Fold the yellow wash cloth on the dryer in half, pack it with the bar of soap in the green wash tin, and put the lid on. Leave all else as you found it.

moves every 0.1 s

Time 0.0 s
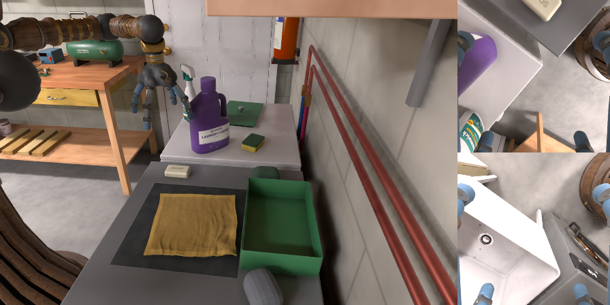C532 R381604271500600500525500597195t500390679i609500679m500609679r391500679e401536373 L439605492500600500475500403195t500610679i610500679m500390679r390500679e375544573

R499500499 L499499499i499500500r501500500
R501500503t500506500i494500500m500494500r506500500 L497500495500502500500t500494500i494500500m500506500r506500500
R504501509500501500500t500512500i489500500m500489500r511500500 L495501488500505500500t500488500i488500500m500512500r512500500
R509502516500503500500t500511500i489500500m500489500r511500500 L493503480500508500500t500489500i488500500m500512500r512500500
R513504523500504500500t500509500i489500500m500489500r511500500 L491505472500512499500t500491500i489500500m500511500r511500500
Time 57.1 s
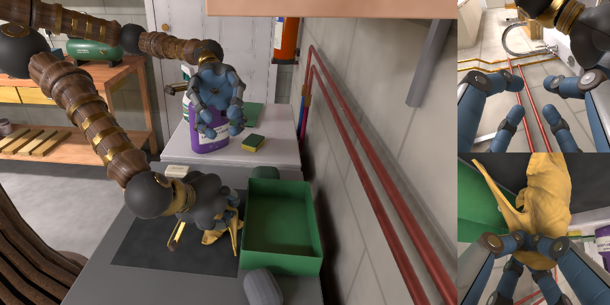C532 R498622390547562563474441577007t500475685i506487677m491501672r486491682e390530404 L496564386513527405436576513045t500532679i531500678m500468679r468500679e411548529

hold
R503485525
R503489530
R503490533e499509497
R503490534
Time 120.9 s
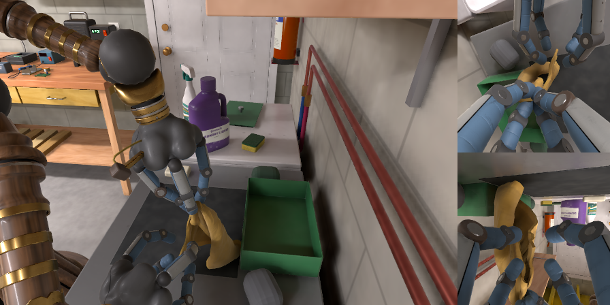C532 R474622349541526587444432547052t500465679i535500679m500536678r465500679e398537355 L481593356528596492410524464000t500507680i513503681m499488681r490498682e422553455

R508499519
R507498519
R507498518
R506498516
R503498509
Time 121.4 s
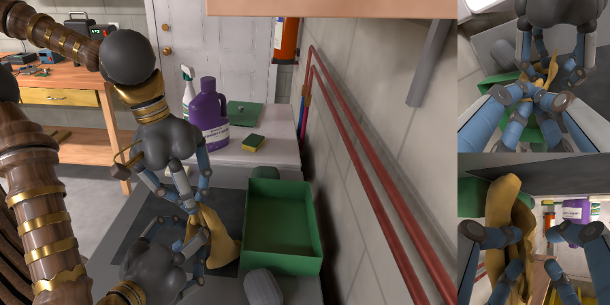C532 R479621359541526587444432547052t500465679i535500679m500536678r465500679e399536360 L481593356528596492410524464000t500507680i513503681m499488681r490498682e422553455

hold
Rr499500500
hold
hold
hold
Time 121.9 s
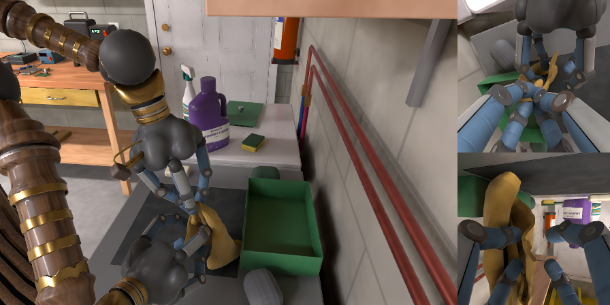C532 R479621359541526587444432547052t500464679i535500679m500536678r465500678e399535361 L481593356528596492410524464000t500507680i513503681m499488681r490498682e422553455

hold
hold
hold
hold
Rt500501500
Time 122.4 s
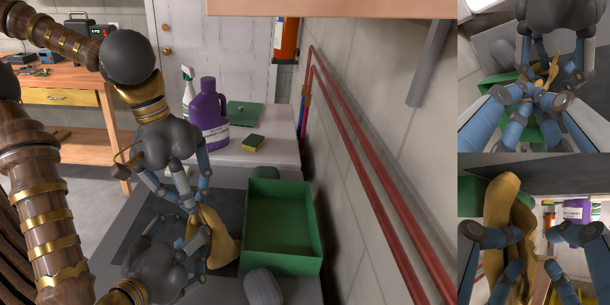C532 R479621359541526587444432547052t500464679i535500679m500536678r464500679e399535361 L481593356528596492410523464000t500507680i513503681m499488681r490498682e421553455

Rt500505500i496500500m500496500r504500500
hold
Rt500505500i496500500m500496500r504500500
Rt500505500i496500500m500496500r504500500
Rt500505500i496500500m500496500r504500500
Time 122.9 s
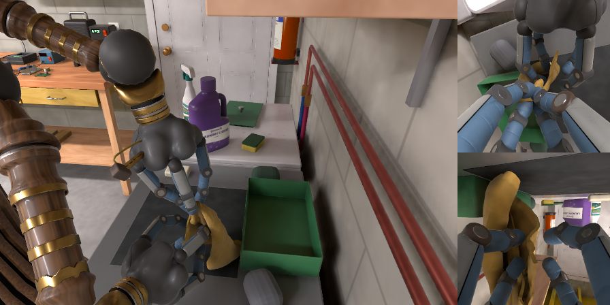C532 R479621359541526587444432547041t500471679i531500679m500531679r469500679e399535361 L481593356528596492410523464000t500507680i513503681m499488681r490498682e421553455

Rt500505500i496500500m500496500r504500500
Rt500505500i495500500m500496500r504500500
Rt500505500i495500500m500496500r504500500
Rt500505500i495500500m500495500r505500500
Rt500505500i495500500m500495500r505500500
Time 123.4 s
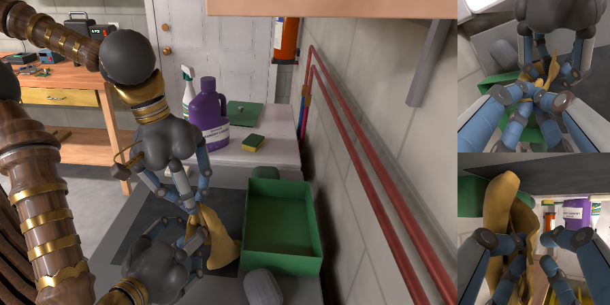C532 R479621359541526587444432547027t500479679i524500679m500525679r475500679e399535361 L481593356528596492410523464000t500507680i513503681m499488681r490498682e421553455

Rt500505500i495500500m500495500r505500500
Rt500505500i495500500m500495500r505500500
Rt500505500i495500500m500495500r505500500
Rt500505500i495500500m500495500r505500500
Rt500505500i494500500m500495500r505500500
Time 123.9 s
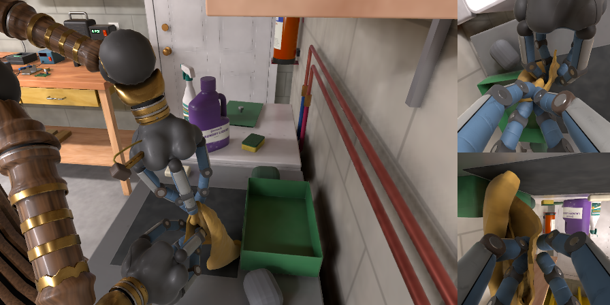C532 R479621359541526587444432547012t500486679i518500679m500518679r482500679e399535361 L481593356528596492410523464000t500507680i513503681m499488681r490498682e421553455

Rt500506500i494500500m500495500r506500500
Rt500507499i493499499m500494500r506500500
Rt500508498i496499498m500494499r506500499
Rt500510499m500493499r507500499
Rt500507499m499492498r508501498
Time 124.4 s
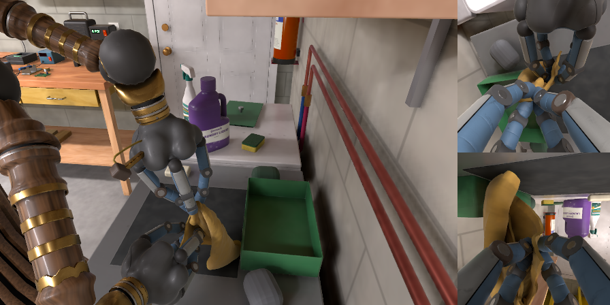C532 R479621359541526587444432547004t500491682i517503681m501514681r486499681e399535361 L481593356528596492410523464000t500507680i513503681m499488681r490498682e421553455

Rt500503497m499491499r510501500
Rm499496497r511500499
Rt500506496i494497497m498491496r513500497
Rt500520491i479498488m498476485r524501483
Rt500531484i466498478m498463475r537501470
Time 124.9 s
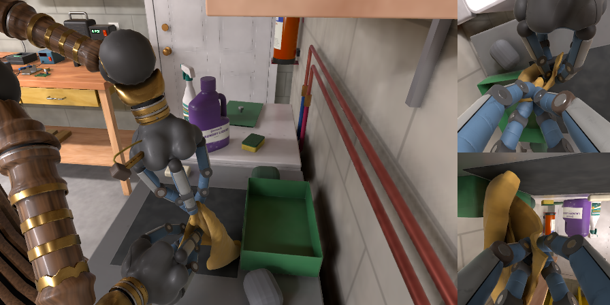C532 R479621359541526587444432547002t500491682i516503680m503513681r489499684e399535361 L481593356528596492410523464000t500507680i513503681m499488681r490498682e421553455

Rt500535478i459497469m497456465r544501460
Rr544499462
Rt500533478r544499464
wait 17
R498499501
hold
hold
R499499501 L498499500r544502466
Lt500477483i465497473m501535474r536502473
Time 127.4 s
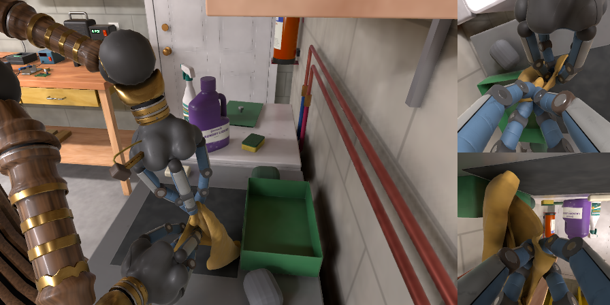C532 R479621360541526587444432547000t500494682i515505680m503513682r489501682e399535361 L481593356528596492410523464000t500507680i513504681m499488681r490498682e421553455

Lt500499493i493497491m501509489r510502489
L499498501t500519499i516496497m501481500r482502496
Lt500525500i524496500m501475501r475501499
Lt500523501i523496500m501475501r472501500
Lt500514500i512499501m500488500r485500501
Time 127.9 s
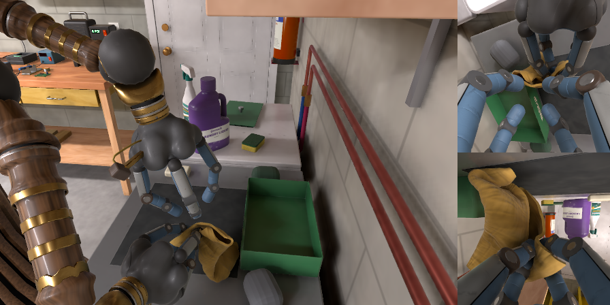C532 R479621360541526587444432547000t500494682i515505680m503513682r489501682e399535361 L481592356528596491410524464046t500532678i534500678m500465679r467500679e421553455

Lt500505500i503500500m500497500
Lm500501500
Lr501500500
hold
hold
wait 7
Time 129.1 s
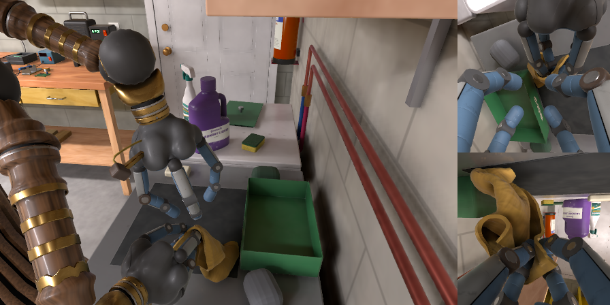C532 R479621360541526587444432547000t500494682i515505680m503513682r489501682e399536361 L481593356528596492410524464051t500535679i535500679m500465679r465500679e421553455

L498499504499502499500
L496499510498504497500
L495500517497506495500e499511526
L494500521496508494500e498514534
L493500523495509494500
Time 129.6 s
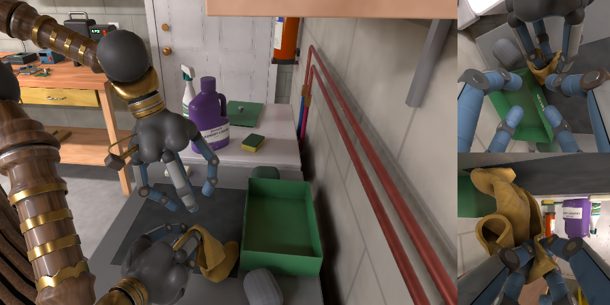C532 R479621360541526587444432547000t500494682i515505680m503513682r489501682e399535361 L480592362534593485409529471051t500535679i535500679m500465679r465500679e421558467

L493500524495509494500
L494499523494509494500
L494500523494509494500
R499499500500500501500 L493501523494509494500e487518536
R499498500500500502500 L493501522494508495500
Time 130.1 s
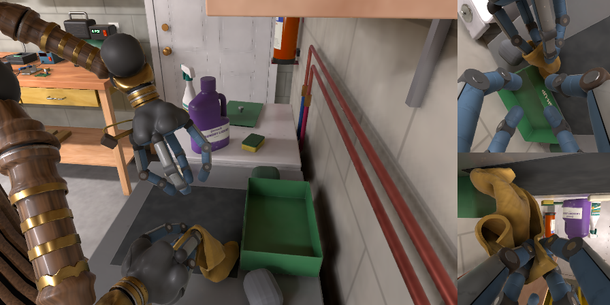C532 R479622360541526587445431547000t500494682i515505680m503513682r489501682e399536360 L476593374541586468409537484051t500535679i535500679m500465679r465500679e414570488

R501496500502501505500 L496503520494507495500
R503495499504503509500 L498505518495507494500
R504495498505503513500 L499507515495506494500
R504494497505503514500 L500508512495505494500
R505493497506504514500 L501509511496504494500
